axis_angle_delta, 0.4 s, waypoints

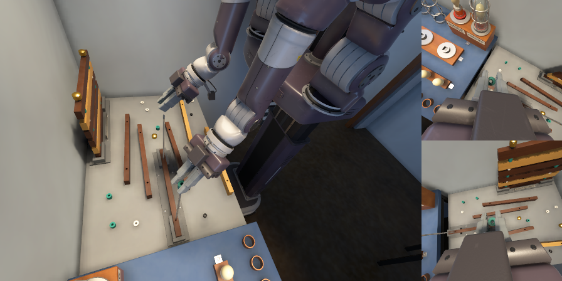R 471 2 1089, 66 -3 -75, -2 -100 2, 18. L 477 283 1085, 61 22 -76, 34 -94 0, 18. Base. Camera 553 482 1522, -33 -55 -76, -93 31 19

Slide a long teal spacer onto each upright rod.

right position: 0.0 1.1 0.1; rotation: 0.40 -0.24 0.88 1.2; gripper: 1.2
left position: 0.0 0.0 0.0; gripper: 1.2
base: 0.0 0.0 0.0
